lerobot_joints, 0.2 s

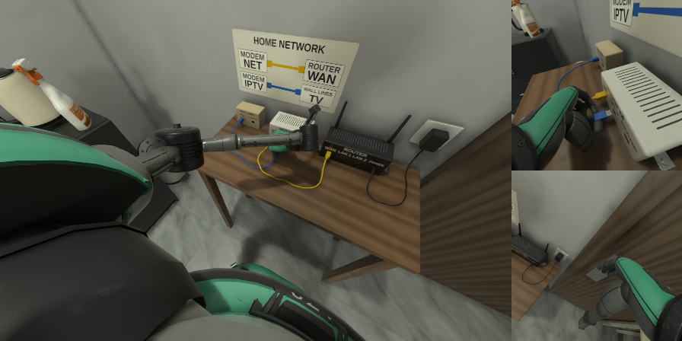R joints 102 62 -40 90 75 -113 19, 458 -381 518, 0 0 -100, 100 0 0, 96, tips 15 -12 123, 21 106 124, 4 106 125, -13 107 122, -28 104 102. L joints 60 28 -75 83 18 -101 151, 580 199 28, 46 2 -89, 2 -100 -1, 5, tips 18 -32 107, 19 -59 109, 6 -45 63, -10 -43 56, -22 -42 51. Torso joints 275. Base. Head 29 48. Camera 107 38 521, 51 32 -80, 48 -88 -4
{"right_j1.pos": 102.4, "right_j2.pos": 61.7, "right_j3.pos": -39.5, "right_j4.pos": 89.8, "right_j5.pos": 75.4, "right_j6.pos": -112.8, "right_j7.pos": 19.1, "right_grip.pos": 100, "right_thumb_x.pos": 14.9, "right_thumb_y.pos": -12.0, "right_thumb_z.pos": 123.1, "right_index_x.pos": 21.1, "right_index_y.pos": 105.6, "right_index_z.pos": 124.2, "right_middle_x.pos": 3.9, "right_middle_y.pos": 106.3, "right_middle_z.pos": 125.3, "right_ring_x.pos": -12.5, "right_ring_y.pos": 106.7, "right_ring_z.pos": 121.6, "right_little_x.pos": -28.2, "right_little_y.pos": 104.4, "right_little_z.pos": 102.2, "left_j1.pos": 60.0, "left_j2.pos": 27.9, "left_j3.pos": -74.9, "left_j4.pos": 83.0, "left_j5.pos": 17.7, "left_j6.pos": -101.4, "left_j7.pos": 150.9, "left_grip.pos": 5, "left_thumb_x.pos": 18.2, "left_thumb_y.pos": -32.3, "left_thumb_z.pos": 106.6, "left_index_x.pos": 18.7, "left_index_y.pos": -58.9, "left_index_z.pos": 108.5, "left_middle_x.pos": 6.5, "left_middle_y.pos": -45.0, "left_middle_z.pos": 62.7, "left_ring_x.pos": -10.1, "left_ring_y.pos": -43.2, "left_ring_z.pos": 55.6, "left_little_x.pos": -21.8, "left_little_y.pos": -41.7, "left_little_z.pos": 51.0, "t1.pos": 275.1, "forward.pos": 0.0, "left.pos": 0.0, "turn_left.pos": 0.0, "pan.pos": 28.7, "tilt.pos": 48.5}

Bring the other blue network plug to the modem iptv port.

{"right_j1.pos": 102.4, "right_j2.pos": 61.7, "right_j3.pos": -39.5, "right_j4.pos": 89.8, "right_j5.pos": 75.4, "right_j6.pos": -112.8, "right_j7.pos": 19.1, "right_grip.pos": 100, "right_thumb_x.pos": 14.9, "right_thumb_y.pos": -12.0, "right_thumb_z.pos": 123.1, "right_index_x.pos": 21.1, "right_index_y.pos": 105.6, "right_index_z.pos": 124.3, "right_middle_x.pos": 3.9, "right_middle_y.pos": 106.3, "right_middle_z.pos": 125.3, "right_ring_x.pos": -12.6, "right_ring_y.pos": 106.7, "right_ring_z.pos": 121.6, "right_little_x.pos": -28.2, "right_little_y.pos": 104.3, "right_little_z.pos": 102.2, "left_j1.pos": 60.3, "left_j2.pos": 27.3, "left_j3.pos": -74.8, "left_j4.pos": 81.9, "left_j5.pos": 17.7, "left_j6.pos": -100.9, "left_j7.pos": 150.5, "left_grip.pos": 0, "left_thumb_x.pos": 18.2, "left_thumb_y.pos": -35.0, "left_thumb_z.pos": 104.6, "left_index_x.pos": 19.7, "left_index_y.pos": -52.7, "left_index_z.pos": 105.3, "left_middle_x.pos": 6.5, "left_middle_y.pos": -44.3, "left_middle_z.pos": 63.5, "left_ring_x.pos": -10.4, "left_ring_y.pos": -42.7, "left_ring_z.pos": 55.8, "left_little_x.pos": -21.4, "left_little_y.pos": -41.7, "left_little_z.pos": 51.0, "t1.pos": 275.1, "forward.pos": 0.0, "left.pos": 0.0, "turn_left.pos": 0.0, "pan.pos": 28.7, "tilt.pos": 48.5}
